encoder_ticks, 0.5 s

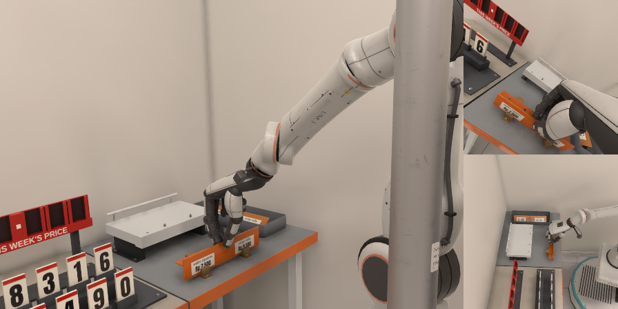R joints 2 -12 136 35 22 -58, 532 50 68, 9 3 -100, 96 27 10, 0, tips 21 56 177, 34 77 178, 9 77 178, -14 57 93, -30 56 84. Torso joints 370. Camera -350 569 474, 83 -52 -19, -53 -84 -4
2076,1914,3597,2449,2299,1384,0,21,56,177,34,77,178,9,77,178,-14,57,93,-30,56,84,370

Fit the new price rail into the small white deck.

2075,1900,3585,2398,2321,1427,0,24,84,165,31,64,173,8,65,171,-14,58,85,-29,58,77,370
